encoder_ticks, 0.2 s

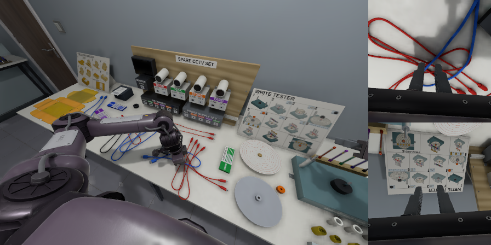R joints 18 103 -16 120 -36 -2 106, 554 -356 316, 76 20 -61, -25 97 0, 26. L joints 55 57 -72 118 -75 -22 86, 399 165 54, 11 -18 -98, 84 55 0, 18. Torso joints 741. Base. Head 24 46. Camera 128 32 653, 63 28 -72, 41 -91 0
2258,3215,1867,3410,1641,2028,3258,26,2675,2692,1226,3388,1196,1802,3030,18,741,0,0,2048,2320,2572

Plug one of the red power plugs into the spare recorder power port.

2258,3215,1865,3410,1643,2027,3258,26,2723,2649,1171,3382,1199,1776,3172,18,742,0,0,2048,2320,2572
